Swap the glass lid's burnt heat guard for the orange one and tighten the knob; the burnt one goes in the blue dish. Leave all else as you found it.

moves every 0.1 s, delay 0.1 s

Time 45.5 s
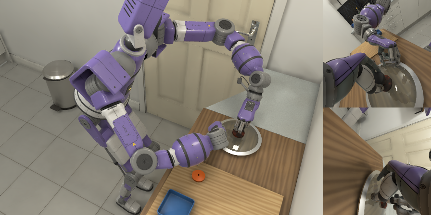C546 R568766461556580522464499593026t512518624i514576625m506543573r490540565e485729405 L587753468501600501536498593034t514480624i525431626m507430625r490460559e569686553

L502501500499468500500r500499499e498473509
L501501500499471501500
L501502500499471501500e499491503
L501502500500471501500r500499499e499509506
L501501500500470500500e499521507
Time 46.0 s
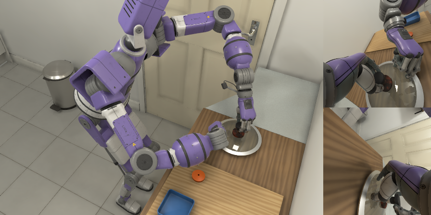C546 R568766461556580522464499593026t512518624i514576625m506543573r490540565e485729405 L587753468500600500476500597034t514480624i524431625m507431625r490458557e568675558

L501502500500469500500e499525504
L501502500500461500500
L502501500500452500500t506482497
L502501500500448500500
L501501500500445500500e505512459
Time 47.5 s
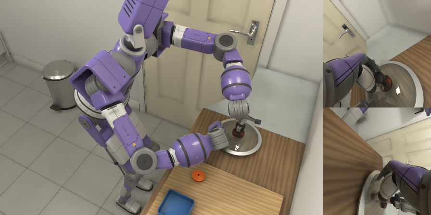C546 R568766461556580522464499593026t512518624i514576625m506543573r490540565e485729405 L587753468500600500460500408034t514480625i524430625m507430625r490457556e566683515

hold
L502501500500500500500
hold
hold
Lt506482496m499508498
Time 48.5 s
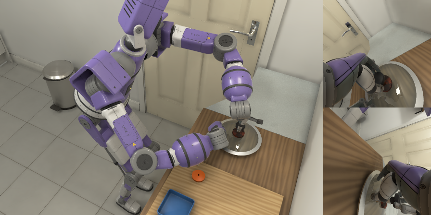C546 R568766461556580522464499593026t512518624i514576625m506543573r490540565e485729405 L587752468501600500463500407037t514481625i524429626m506430625r490457556e566682514

L501502499500515501500t501502500i500498500m500498500e502491505
L501502499500524501500t500504500i500496500m500496500
L501501499500536501500t500505500i500494500m500493500r500502504
L501500500500547501500t500502500r500503506
L501501500500551500500i499497500m500497500r500503507
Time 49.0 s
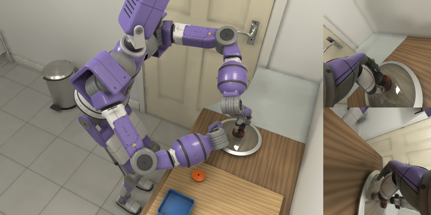C546 R568766461556580522464499593026t512519624i514576625m506543573r490540565e485729405 L587753468500600500426500433047t514486625i525424626m507423625r490459558e568677519

L501501500500553500500r500501506
L501501500500553500500e503488541
L502500500500554500500
L501501500500553501500r500499501
L501502501500553501500
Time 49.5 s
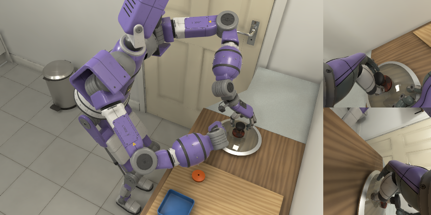C546 R568766461556580522464499593026t512519624i514576625m506543573r490540565e485729405 L587752468501600501403500525048t514485625i524422626m507421625r490460565e570671539

L502501501499551501500
L502501500499546501500e496489519
L503501500499541501500
L503500499499531501500
R502511500 L504498499499522500500
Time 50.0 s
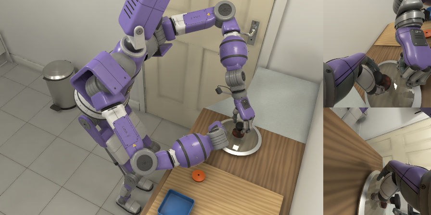C546 R568766461556580522464499593026t512518624i514576625m506543573r490540565e485729405 L587753468500600500460500592048t514485625i524422626m507421625r490460566e568664552

L504500500500519500500e500497496
L504501499500518500500e502517508
R502512500 L503502500500520500500e503533516
L501502500500526500500e503546515
L502500500500533500500e501548509
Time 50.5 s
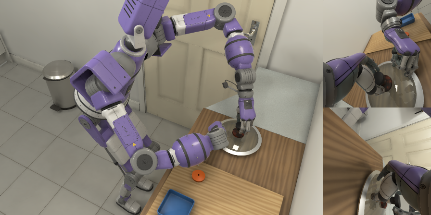C546 R568766461556580522464499593026t512518624i514576625m506543573r490540565e485729405 L587753468501600500492500600048t514485625i524422626m507421625r490460566e568669554

L501502501500538501500e501544495
L502501501500545501500
L502501500500550500500
L501501498500552500500
L501501498500552500500e500505444
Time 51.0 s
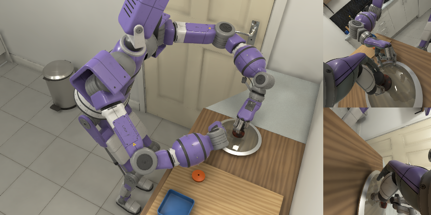C546 R568766461556580522464499593026t512518624i514576625m506543573r490540565e485729405 L587753468500600500566500575048t514485625i524422626m507421625r490460566e569689548

L501500499500540500500
L502499499501526499500
L503501500501514499500
L502501500501507499500
hold
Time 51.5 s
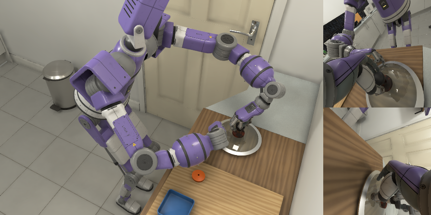C546 R568766461556580522464499593026t512519624i514576625m506543573r490540565e485729405 L587752468499600499595501531048t514485625i524422626m507421625r490460566e569691528

L502501500
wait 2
Lt501497500i500503500m500503500
Lt501494500i500506500m500505500
Lm500505500
Lt500495500i500506500m500505500
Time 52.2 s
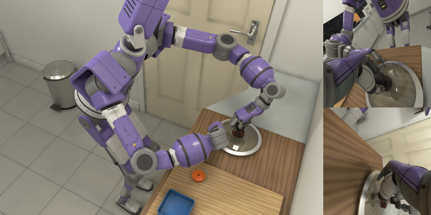C546 R568766461556580522464499593026t512519624i514576625m506543573r490540565e485729405 L587753468500600500595500530041t515482625i524426626m506425625r490459566e569691527

Lt500496500i500506500m500505500
Lt500501500i500501500m500505500
Lt500496499i500503499m500502499
Lt500489497i499506498m500504498r500500498
Lt501483496i499509498m500506497r500500497
Lt501487498i499507499m500505499
L501501500500498500500m500505499r500500497
L501501500500485500500t501488498r500500497
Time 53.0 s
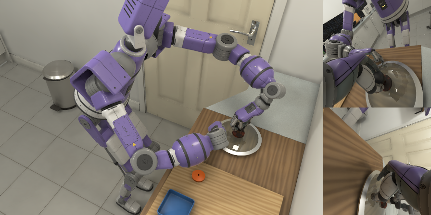C546 R568766461556580522464499593026t512519624i514576625m506543573r490540565e485729405 L587753468500600500595500530035t515478624i524429626m507429625r490459563e569691527

L502501500500469500500i499507498m499506498e504497535
L502501500500457500500t502485497i499508498r500499497
L502501500499449500500t502483497i499509498m499507498
L502501500499447500500t502483496r500499497e497488549
L502501499499448500500m500507498e496477538
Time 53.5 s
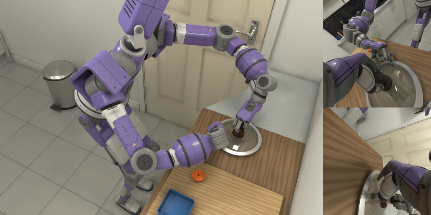C546 R568766461556580522464499593026t512519624i514576625m506543573r490540565e485729405 L587753468501600501562499578035t515479624i524429625m506429625r490459559e570689546

L502501499499455500500r500499498
L502501499499466500500
L501501499499471501500e499477504
L501501499499471501500
L501501499500472501500e500479494
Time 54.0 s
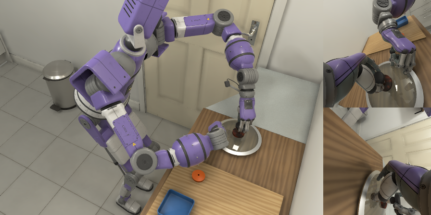C546 R568766461556580522464499593026t512518624i514576625m506543573r490540565e485729405 L587753468501600501491499600034t515479624i524430625m506429625r490457556e568677558

L501501499500473500500
L501501499500473500500
L502501499500470500500
L502501499500460500500t504482496r500499499
L502501499500452500500e504511478
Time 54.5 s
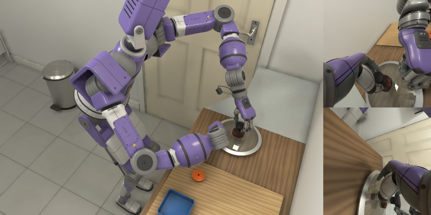C546 R568766461556580522464499593026t512518624i514576625m506543573r490540565e485729405 L587752468500600500443500582034t514479624i524430625m506429625r490457556e568674557

L502501499500446500500
L502501499500445500500e505508458
L502501499501444500500
L502501499501445500500e500510452
L502501499501445500500t505482496i498509498
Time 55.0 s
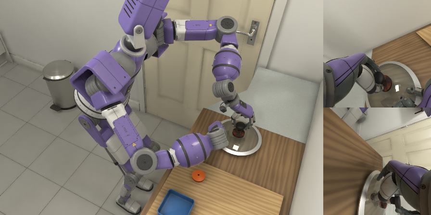C546 R568766461556580522465499594027t512518624i514576625m506543573r490540565e485729405 L587752468500600499400500501034t514479624i524430625m506429625r490456555e570680540

L502501499501446500500
L501501500501445501500e492507457
L501501500501449501500e490491459
L501501499501462501500e491489469
L501501499501476501500e494494481
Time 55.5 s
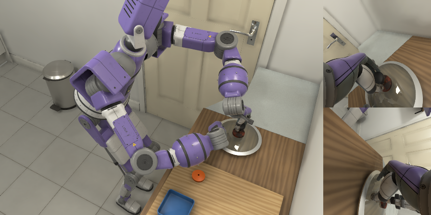C546 R568766461556580522464499593027t512518624i514576625m506543573r490540565e485729405 L588752468500600499445500417034t514479624i523430625m506429625r490456555e567682518

L501501499501487501500
hold
hold
L502501500500500500500t506482496
hold
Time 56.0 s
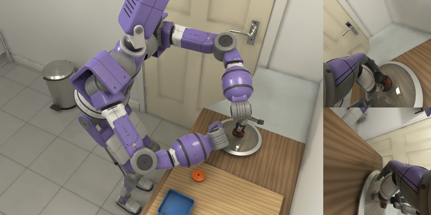C546 R568766461556580522464499593027t512518624i514576625m506543573r490540565e485729405 L588752468501600500464500407034t514479624i523430625m506429625r490456555e566681513

hold
hold
L501501499500501502500t505486497i499507498m500506498
L501501499500502502500t502495499i500503499m500502499
L501501499500505501500t500501500i500499500m500499500
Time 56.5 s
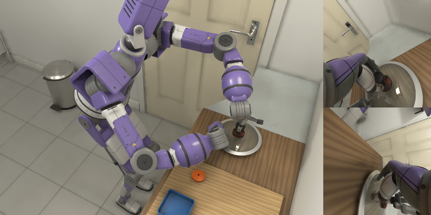C546 R568766461556580522464499593027t512518624i514576625m506543573r490540565e485729405 L587752468501600500463500407035t514479624i523429625m506429625r490456555e566681513

L501501499501509501500i500499500m500499500
L501501499501518501500t500502500i500499500m500498500
L501501500500527501500t500502500i500498500m500498500
L501501500500539501500t500505500i500495500m500495500r500501501e506486522
L501501500500548501500i500494500r500502505
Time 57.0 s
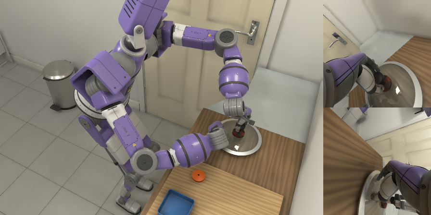C546 R568766461556580522464499593026t512518624i514576625m506543573r490540565e485729405 L588752468501600500434500424040t514481624i523427625m506426625r490456555e567679517

L500501500500552500500i500496500e506484535
L500501501500553500500t501501500m501499500r500501505
L501501501500554501500r500501505e503488544
L502501501500554501500r500501505
L502501500500553500500r500501504e498493543
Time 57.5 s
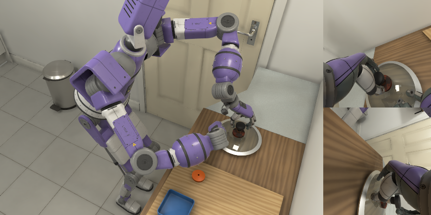C546 R568766461556580522464499593026t512518624i514576625m506543573r490540565e485729405 L587753468500600500401500511048t515485624i523422625m506422625r490459563e570671536

L501501500500553500500e497502543
L501501500499550501500
L501502501500546502500
L504498500499538501500e497480503
L504500499499529501500
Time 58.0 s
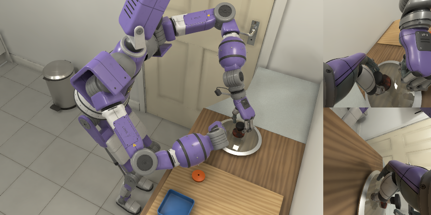C546 R568766461556580522464499593027t512518624i514576625m506543573r490540565e485730405 L586753468500600501449499586048t515485624i523422625m507422625r490460566e568669554

L505500499499522500500e499493495
L504501499499520500500e501511506
L503501500500522500500e502526513
L502501500500527500500e502540514
L501501500500533500500e502548507
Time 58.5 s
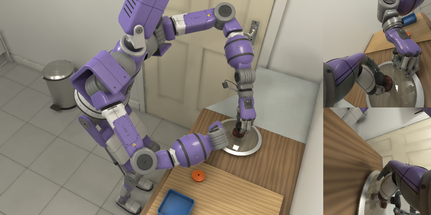C546 R568766461556580522464499593027t512518624i514576625m506543573r490540565e485729405 L587753468501600501490499599048t515485624i523422625m507422625r490460566e568669554

L502500500500537500500e501545497
L501502501500542501500
L502502500500549501500
L502501499500553500500
L501501499500553500500
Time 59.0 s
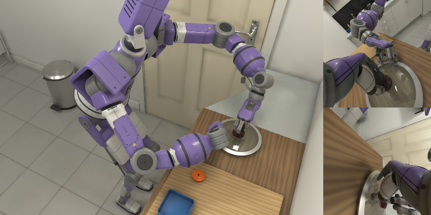C546 R568766461556580522464499593027t512518624i514576625m506543573r490540565e485729405 L587753468500600500570500571048t515485624i523422625m507422625r490460566e570691543

L501500499500543500500e498500451
L501500499501529499500
L502500499501516499500
L502501500501508499500
hold
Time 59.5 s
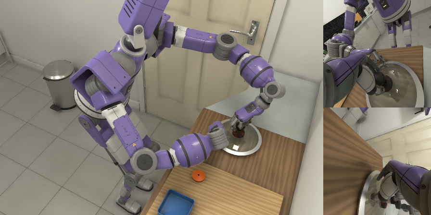C546 R568766461556580522464499593027t512518624i514576625m506543573r490540565e485729405 L587752468499600499595501531048t515485624i523422625m507422625r490460566e569691528

L502501500
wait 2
Lt500495500i500505500m500505500
hold
Lt500495500i500505500m500505500
Lt500496500i500505500m500505500
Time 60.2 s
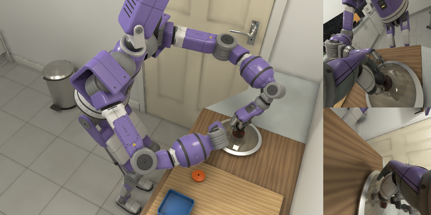C546 R568766461556580522464499593027t512518624i514576625m506543573r490540565e485729405 L587752468500600500596500530042t515482624i523425625m507425625r490460566e569691527

Lt500496500i500505500m500505500
Lt500499500i500501500m500501500
Lt500493499i500503499m500503499r500500499
Lt501486497i499506498m499506497r500500497
L502501500500494500500t501483496i499508498m499508497
L502501500500480500500r500500497
L502501500500465500500t501483496i499509498m500509497r500500497e504498539
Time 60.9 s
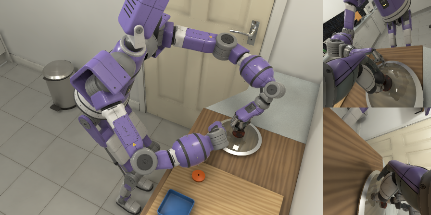C546 R568766461556580522464499593027t512518624i514576625m506543573r490540565e485729405 L587752468501600500593499536035t515478624i524429625m506429625r490460563e569691528

L502501500500454501500
L502501500499448500500m500509498r500500497e499492553
L501501500499445500500r500499497
L501501500499448500500e496478537
L501501500499459500500
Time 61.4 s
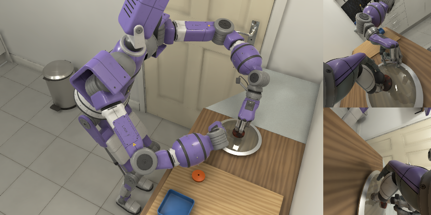C546 R568766461556580522464499593027t512518624i514576625m506543573r490540565e485729405 L587752468501600501531499595034t514478624i524429625m506429625r490459558e569687552

L501501500499466500500t502483496r500499498
L501501500499470501500
L501501500500470501500
L501501499500469501500e499498503
L501501499500468500500t503483496r500499499
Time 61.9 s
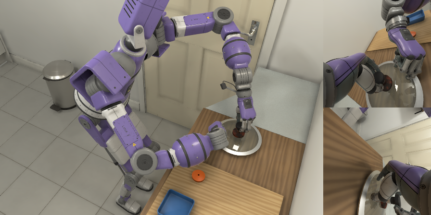C546 R568766461556580522464499593027t512518624i514576625m506543573r490540565e485729405 L587752468500600501470500596034t514479624i524429625m506429625r490458556e568677559

L501501499500466500500
L501501499500458500500
L501501499500451500500e505511477
L501501499500447500500
L502501499500445500500e506507457
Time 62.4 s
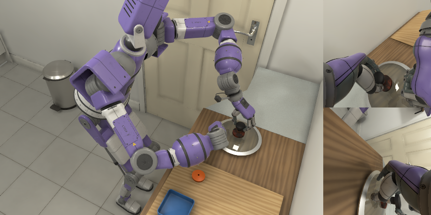C546 R568766461556580522464499593027t512518624i514576625m506543573r490540565e485729405 L587752468500600500413500549034t514479624i524429625m506429625r490457555e569682555

L502501499500445500500
L501501499501444500500
L501501498501444501500e496512450
L501501499501446501500e494503452
L501502499501445501500t505482496e492491452
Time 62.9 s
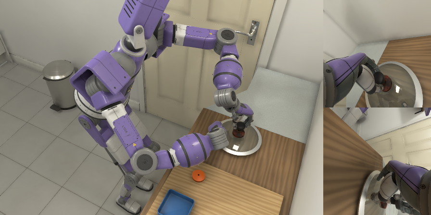C546 R568766461556580522464499593027t512518624i514576625m506543573r490540565e485729405 L587752468500600499412499452034t513479624i523430625m506429625r490457555e570687532

L501501499502448501500e491484456
L501501499501461501500e492487467
L501501498501476500500e493491481
L501501498500488501500
L501501498500496501500
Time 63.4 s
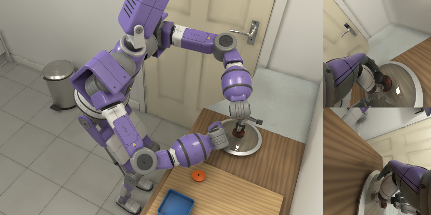C546 R568766461556580522464499593027t512518624i514576625m506543573r490540565e485729405 L587752468501600500463501407034t514479624i523429625m506429625r490457555e566682514

hold
hold
L502501500500500500500
hold
Lt506483497m500509497
hold
